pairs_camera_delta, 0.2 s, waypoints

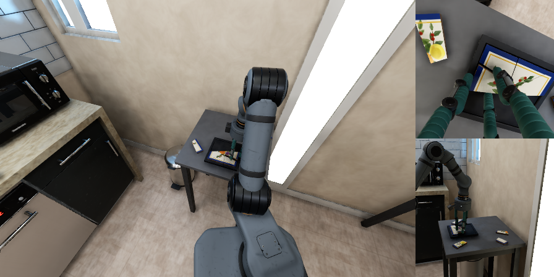R 140 77 843, -6 70 72, -70 48 -53, 41. Base. Camera 1548, 0 -67 -74

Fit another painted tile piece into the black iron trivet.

position x=+0 y=+4 z=+4 rotation rx=+0.0 ry=+0.0 rz=+0.0 grip=-5 | base forward=+0 left=+0 turn_left=+0.0
